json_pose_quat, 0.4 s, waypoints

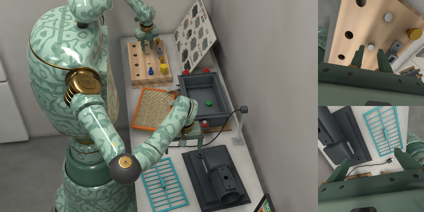R 390 -309 219, 1 0 -100, -100 -5 -1, 110. L 298 471 82, 0 0 -100, 95 31 0, 33. Base. Camera 245 -1229 1397, 4 70 -72, 100 -7 -1
{"right": {"position": [0.390, -0.309, 0.219], "rotation": [0.003, -0.726, 0.688, -0.001], "gripper": 0.110}, "left": {"position": [0.298, 0.471, 0.082], "rotation": [0.000, -0.589, -0.808, 0.000], "gripper": 0.033}, "base": [0.000, 0.000, 0.000]}

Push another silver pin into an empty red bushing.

{"left": {"position": [0.297, 0.470, 0.057], "rotation": [0.001, -0.588, -0.809, 0.000]}}
